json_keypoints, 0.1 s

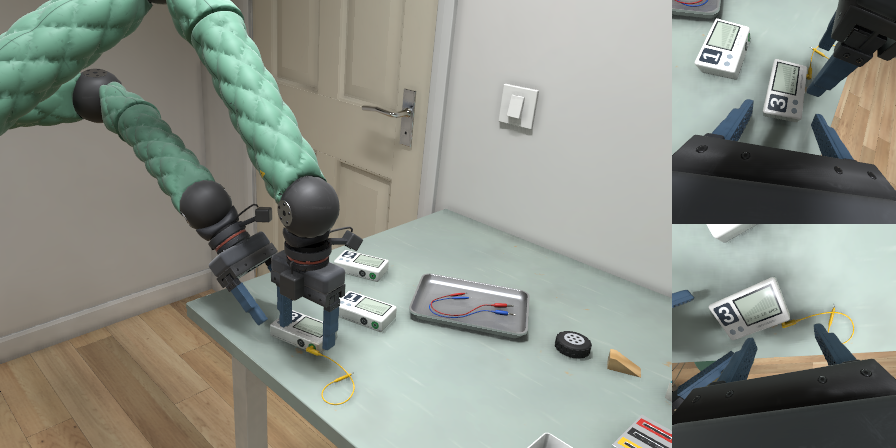R 478 -694 54, 1 0 -100, 0 -100 0, 80. L 508 -597 45, 10 -71 -70, -99 -14 0, 82. Camera -114 -1221 592, 71 57 -41, 64 -77 3
{"right": {"points": [477.7, -694.1, 174.3, 478.1, -643.5, 54.5, 478.5, -744.0, 54.2]}, "left": {"points": [495.9, -511.7, 128.9, 457.1, -604.0, 45.2, 558.6, -590.0, 45.5]}}

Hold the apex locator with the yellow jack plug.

{"right": {"points": [471.1, -701.9, 173.8, 471.9, -672.5, 53.6, 470.1, -732.9, 54.0]}, "left": {"points": [499.5, -539.2, 115.7, 461.0, -630.6, 30.8, 562.4, -616.4, 31.4]}}
